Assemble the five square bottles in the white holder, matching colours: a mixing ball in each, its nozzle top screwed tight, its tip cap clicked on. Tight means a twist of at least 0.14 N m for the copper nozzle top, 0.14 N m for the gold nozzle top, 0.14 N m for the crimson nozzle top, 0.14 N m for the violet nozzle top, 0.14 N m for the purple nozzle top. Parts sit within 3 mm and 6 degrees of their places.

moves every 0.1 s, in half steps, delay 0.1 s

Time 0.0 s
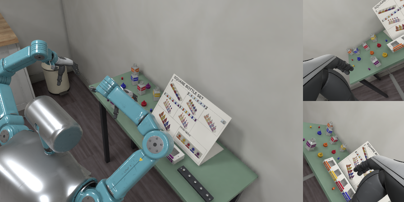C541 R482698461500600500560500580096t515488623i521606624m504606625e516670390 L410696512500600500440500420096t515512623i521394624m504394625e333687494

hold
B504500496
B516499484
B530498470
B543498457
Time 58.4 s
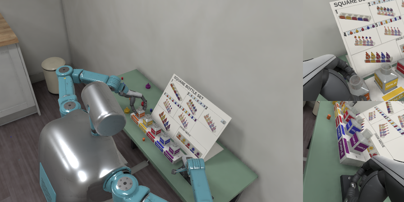C541 R557772432500600500508500600004t517532606i518559608m506543574e555718336 L500753520528588462418501442047t516484624i521422625m504422625e396716543

Rt501503499m500500497 L464466542508478509500t499502500
Rm500500497 L458482566510470511500
R500498500m500500497 L461496583512466510500
R500492500t500502499m500500497 L473506594512466512500
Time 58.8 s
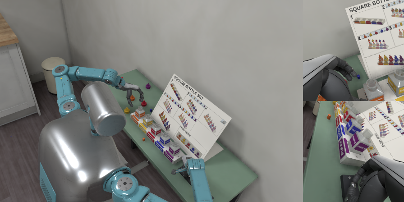C541 R557772432500600500508500600002t518534606i518558608m506543569e555718336 L493745531528592472430500428056t515489624i521418625m504418625e390715541

R500482500m500500497 L483512596511466514500e505494503
R500472500 L496516596509466515500e526492510
R500464500m500501498 L506518598509466515500e537494514
R499454504 L518522596509466515500e552498518
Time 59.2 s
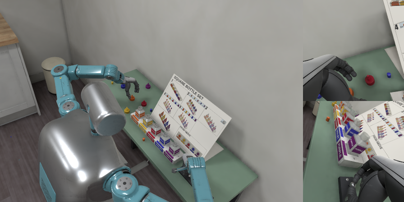C541 R557769432500600500508500600002t518534606i518558608m506543566e555717336 L489747550525595484448499415056t515489624i521418625m504418625e392714542

R497444509 L528522595509464515500e568494519
R487438518 L537524591507464517500e584492519
R479438534 L547522589507466517500e596490515
R468440552 L555522586505466515500
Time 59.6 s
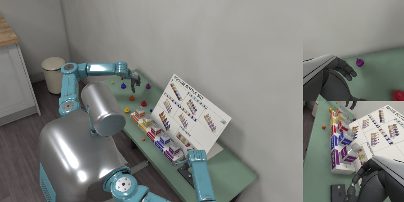C541 R556757434500600500508500600002t518534606i518558608m506544565e555713337 L494752570517598494471499404056t515489624i521418625m504418625e406713546

R458444566 L558520584505466515500
R452450575 L561518577505466515500
R448458579 L560514569504470513500
R447464584 L549510553502478512500
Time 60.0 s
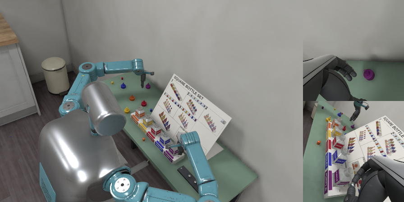C541 R548745447500600500508500600002t518534606i518558608m506544565e561706352 L505756589506600498496498400056t515489624i521418625m504418625e430712546

R445468586e506462600 L534506535501484508500
R443472586e498460598 L519504519
R443476586
R443480586 L502500500502500500500
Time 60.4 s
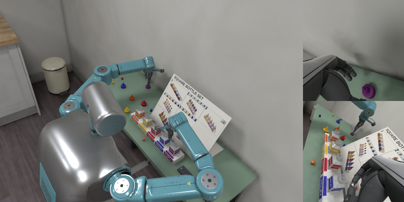C541 R536738465500600499508501600002t518534606i518558608m506544565e562699374 L512757597500600499509499400056t515489624i521418625m504418625e448712541

R443484586
R444486588
R444490588e461480596
R442494589e456484590
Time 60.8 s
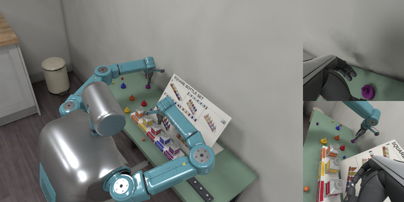C541 R524734484500600499508501600002t518534606i518558608m506544565e558694396 L513757597500600499509499400056t515489624i521418625m504418625e448712541

R444498588e452492587
R444506588e447502586
R445514586e442504580
R448528579
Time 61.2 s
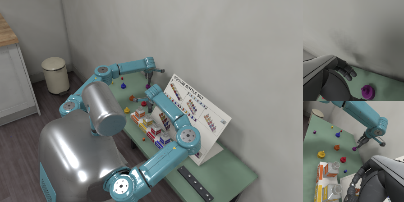C541 R512734503500600499508501600002t518534606i518558608m506544565e547692416 L513757597500600499509499400056t515489624i521418625m504418625e448712541

R455538570
R470548550
R483550531
R494542513
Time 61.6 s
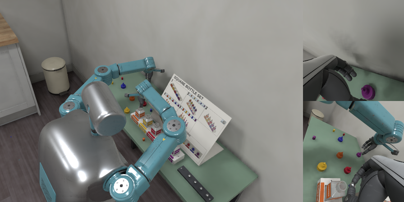C541 R502742517500600499508501600002t518534606i518558608m506544565e536696429 L513758597500600499509499400056t515489624i521418625m504418625e448712541

R499532504 L500500500
R500518500
hold
hold
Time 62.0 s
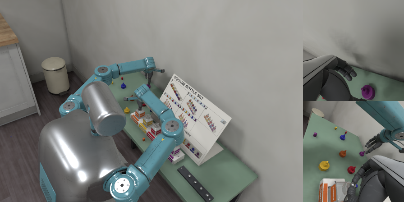C541 R501748519500600500508500600002t518534606i518558608m506544565e535700431 L513758597500600499509499400056t515489624i521418625m504418625e448712541

Rt499501499i501496498m500500499
Li500499500
Lt500502501i500496501m500498501
Lt500509501i501488501m500492501
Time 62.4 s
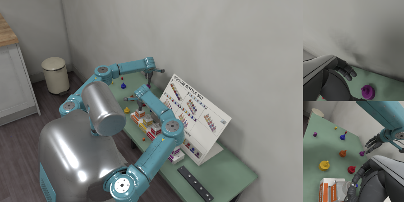C541 R501749519500600500508500600002t518534606i519558608m506544564e535700431 L513758597500600499509499400056t515489624i521418625m504418625e448712541

Lt500517500i502485501m501484501
Lt500519498i502482498m502480500
Lm502484499
Lm501492499
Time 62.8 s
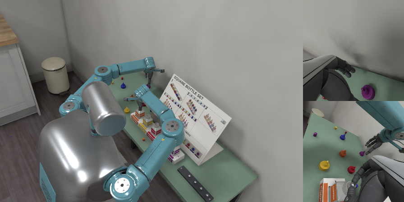C541 R501749519500600500508500600002t517534606i519558608m506544564e535700431 L513758597500600499509499400089t515506625i523401626m505402626e448712541

hold
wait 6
Ri500498499 Lt500490501i500509501m500505500
R500502500t501500500i500499500 L500498500t500485501i500515501m500511500
Rt500499500i500501500 Lt500486501i500514501m500512500
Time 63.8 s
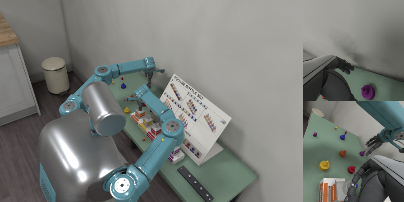C541 R501749519500600500508500600002t517534606i518558608m506544564e536700431 L513758597500600499509499400092t515506624i523401625m506397625e448712541

Rt500498500i500502499 L500500500t500488500i500512500m500512500
Rt500497500i500502500 Lt500488500i500512500m500512500
Rt500497500i500503500 L500502500t500489500i500510500m500512500
Rt499496500i499505500m500499504 Lt500496500i500505500m500511500
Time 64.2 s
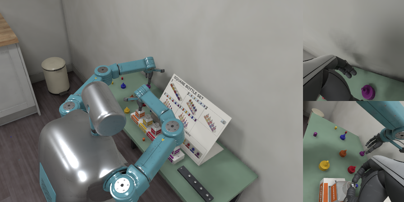C541 R501749519500600500508500600006t518532606i518560607m506544564e536700431 L513757597500600499509499400062t515491625i523416625m506411625e448712541

Rt499498500m500500506 Lt500497500i500503500m500505500
Rt500499500m500499507 Lt501500500m500500499
R500498500m500500506 Lt500495499i500504499m500501499
R500484500 Lt500501500i500501500m500501500
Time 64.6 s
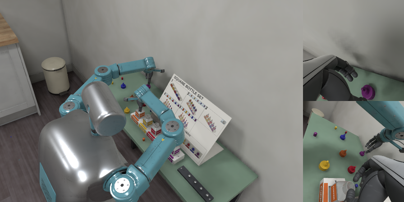C541 R501749519500600500508500600011t517528606i517565608m506544570e536700431 L513758597500600499509499400049t515486625i523422625m506420625e448712541

R502468498 Lt500497500i500502500m500503500
R502450489500502500500m500500501e498466490 Lt500501500i500498500m500501500
R506438477
R512436449500504500500
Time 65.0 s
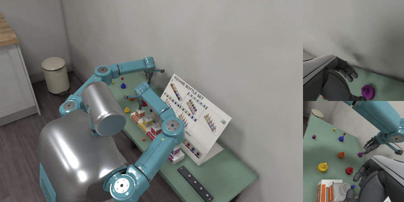C541 R501743518500600500508500600011t517528606i517565608m506543574e535697430 L513758597500600499509499400045t515483624i523424625m506422625e448712541

R522444423500504500500
R531462408500504500500
R536480401498504500500e555478416
R542496398498504500500
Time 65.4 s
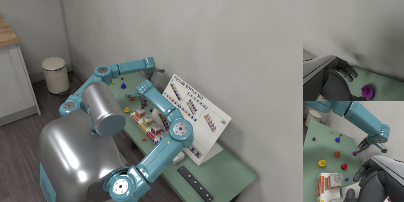C541 R506731504500600501511499599011t517528606i517565608m506543574e544689418 L513757597500600499509499400047t515484624i523422625m506422625e448712541

R546504397498504500500
R550516398498504500500
R553520402498504500500
R555524404498504500500e535520395
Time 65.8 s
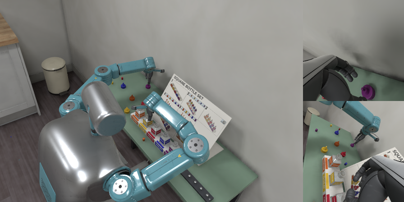C541 R515731482500600501514499599011t517528606i517565608m506543574e555689398 L513758597500600499509499400047t515484624i523422625m506422625e448712541

R557528405496504501500e529526394
R560534409496504501500e521530393
R561536413498504500500
R563538417498504500500
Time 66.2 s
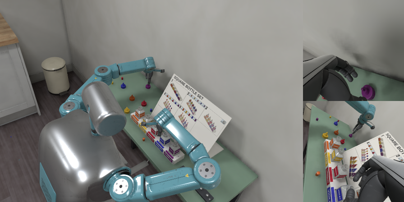C541 R527737462500600500517500599011t517528606i517565608m506543574e561695375 L513758597500600499509499400047t515484624i523422625m506422625e448712541

R566540420498504500500
R568544422498506500500
R568546424
R569550428500504498500
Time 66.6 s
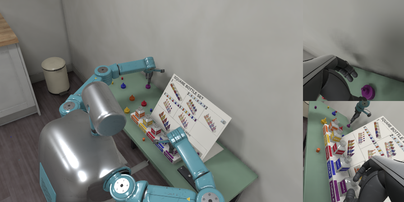C541 R541746445500600500521500598011t517528606i517565608m506543574e561705352 L513758597500600499509499400047t515484624i523422625m506422625e448712541

R568552432500504498500
R565552439498504500500
R558550446498504500500
R546542458
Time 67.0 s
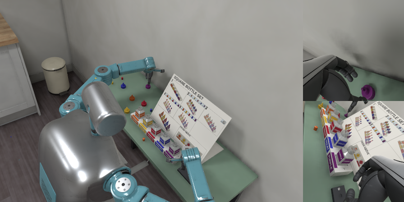C541 R556756430500600500523500597011t517528606i517565608m506543574e554713334 L513758597500600499509499400047t515484624i523422625m506422625e448712541

R532530470500502498500
R516516485
R505506495500502500500
hold
